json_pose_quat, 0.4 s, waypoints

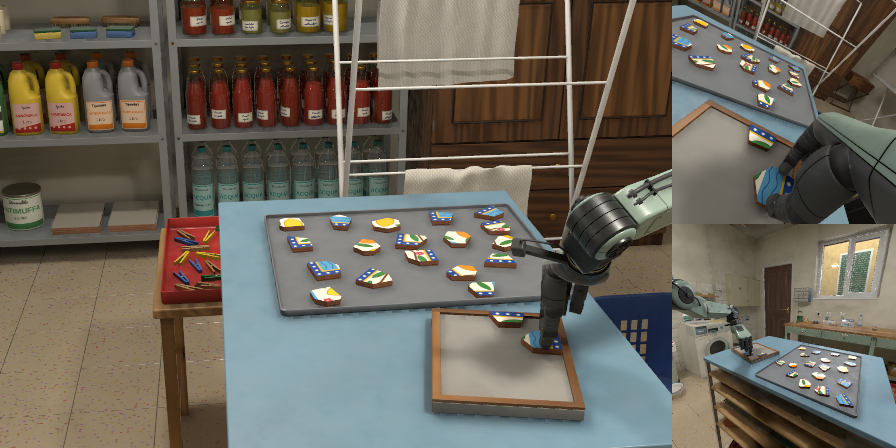R 629 137 48, 12 -3 -99, -27 -96 -1, 16, tips 19 31 149, 20 80 150, 9 52 82, -14 50 72. Base. Camera 1057 1369 758, -8 -92 -39, -100 8 1
{"arm": {"position": [0.629, 0.137, 0.048], "rotation": [0.005, 0.989, -0.135, 0.062], "gripper": 0.016, "thumb": [0.019, 0.031, 0.149], "index": [0.020, 0.080, 0.150], "middle": [0.009, 0.052, 0.082], "ring": [-0.014, 0.050, 0.072]}, "base": [0.000, 0.000, 0.000]}

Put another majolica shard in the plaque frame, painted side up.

{"arm": {"position": [0.629, 0.137, 0.049], "gripper": 0.019, "thumb": [0.019, 0.030, 0.149], "index": [0.019, 0.083, 0.150], "middle": [0.008, 0.052, 0.087], "ring": [-0.014, 0.048, 0.079]}}
